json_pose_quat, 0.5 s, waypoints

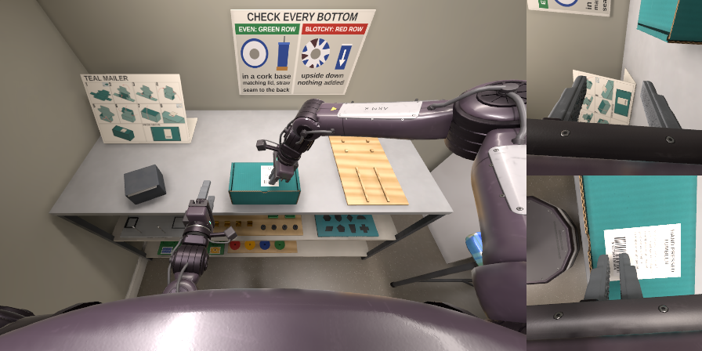R 518 -31 133, 0 31 -95, 100 0 1, 10. L 438 167 181, 98 -1 -18, -18 0 -98, 60. Base. Head 0 54. Camera 129 2 706, 58 0 -82, 0 -100 0
{"right": {"position": [0.518, -0.031, 0.133], "rotation": [0.109, -0.697, -0.700, -0.112], "gripper": 0.010}, "left": {"position": [0.438, 0.167, 0.181], "rotation": [0.452, -0.541, 0.544, -0.456], "gripper": 0.060}, "base": [0.000, 0.000, 0.000], "head": [-0.001, 0.951]}

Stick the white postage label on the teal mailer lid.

{"right": {"position": [0.504, -0.127, 0.177], "rotation": [0.109, -0.697, -0.700, -0.111], "gripper": 0.060}, "left": {"position": [0.437, 0.165, 0.181], "rotation": [0.453, -0.540, 0.544, -0.456]}}
